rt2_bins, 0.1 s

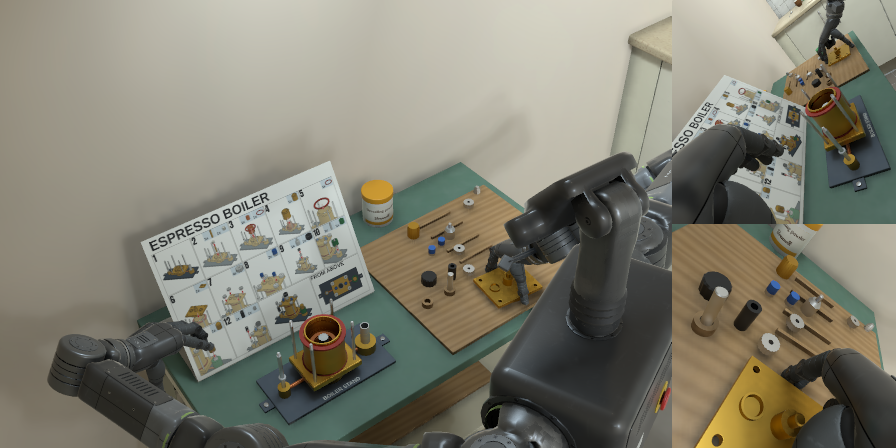R 287 -438 27, -1 1 -100, 88 -47 -1, 96, tips 15 -11 123, 24 103 125, 6 105 125, -10 40 66, -21 39 59. L 595 193 209, -4 -28 -96, 10 95 -28, 96, tips 15 12 123, 21 -106 124, 4 -106 125, -13 -107 122, -28 -104 102. Base. Camera -147 727 1281, 45 -60 -66, -83 -56 -6

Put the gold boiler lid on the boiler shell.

0 128 128 128 128 128 128 15 128 129 128 128 128 128 128 127 128 128 128 128 128 128 128 128 128 128 128 128 128 0 128 128 128 128 128 128 128 128 128 128 128 128 128 128 128 128 128 128
